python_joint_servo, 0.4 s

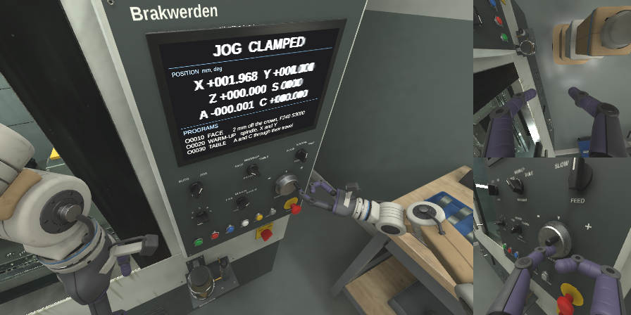R joints 6 36 11 69 -64 30 99, 454 -327 1137, 68 73 -6, 73 -68 0, 0, tips 0 -1 147, 0 11 108. L joints 132 11 -117 131 -50 19 -152, 264 129 1232, 0 0 -100, -100 -2 0, 52, tips 0 35 146, 0 -34 147. Torso joints 748. Base. Head -15 40. Camera 97 -24 1627, 74 -20 -64, -26 -97 0
right.servo_j([0.097, 0.624, 0.188, 1.211, -1.114, 0.522, 1.729])
right.gripper.move(0.000)
right.move_thumb(0.000, -0.001, 0.147)
right.move_index(0.000, 0.011, 0.108)
left.servo_j([2.297, 0.184, -2.048, 2.287, -0.872, 0.340, -2.646])
left.gripper.move(0.052)
left.move_thumb(0.000, 0.035, 0.146)
left.move_index(0.000, -0.034, 0.147)
torso.move(0.748)
base.move(0.000, 0.000, 0.000)
head.move(-0.262, 0.696)

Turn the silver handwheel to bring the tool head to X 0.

right.servo_j([0.071, 0.609, 0.234, 1.294, -1.117, 0.480, 1.780])
right.move_thumb(0.000, 0.002, 0.145)
right.move_index(0.000, 0.012, 0.109)
left.servo_j([2.297, 0.186, -2.050, 2.289, -0.872, 0.339, -2.647])
left.move_index(0.000, -0.035, 0.147)
